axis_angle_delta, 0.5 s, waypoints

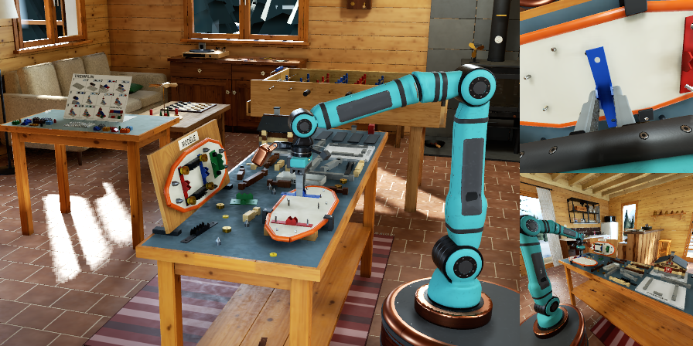R 606 -18 95, 0 1 -100, 40 92 1, 21. Base. Camera 965 1904 735, -11 -95 -28, -99 12 0

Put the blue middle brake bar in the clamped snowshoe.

position: -1.4 -1.1 -1.2; rotation: -0.87 0.48 0.13 0.4; gripper: 0.0
base: 0.0 0.0 0.0
